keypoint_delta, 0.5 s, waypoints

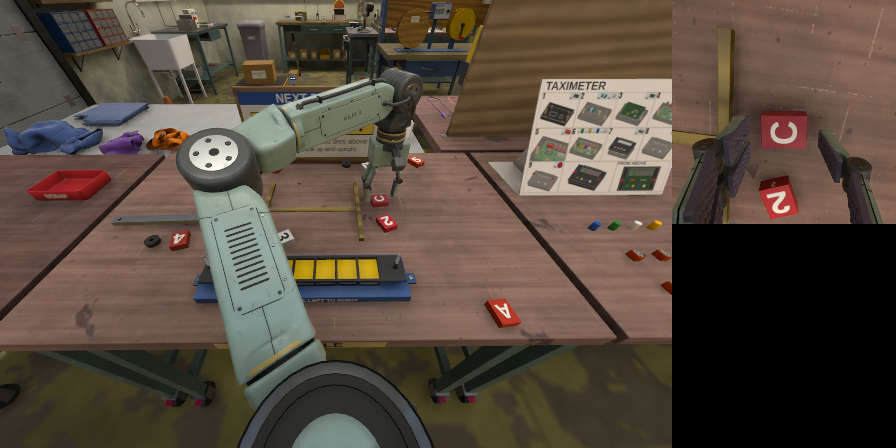R 122 382 507, -1 100 0, 99 1 14, 64. Base. Head 0 45. Camera 421, 0 71 71, 100 0 0

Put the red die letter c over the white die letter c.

R500511500529501504472500496 B500500500
